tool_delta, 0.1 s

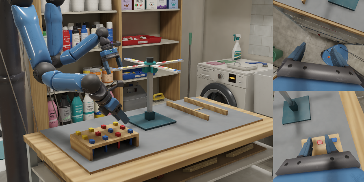R -62 498 1433, 51 77 38, 59 0 -80, 42. L -125 415 2038, 33 92 -21, -71 9 -70, 84. Base. Camera 612, 0 26 97, 100 0 0

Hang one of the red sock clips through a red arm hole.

R491500513500500499500 L500500500 B500500500
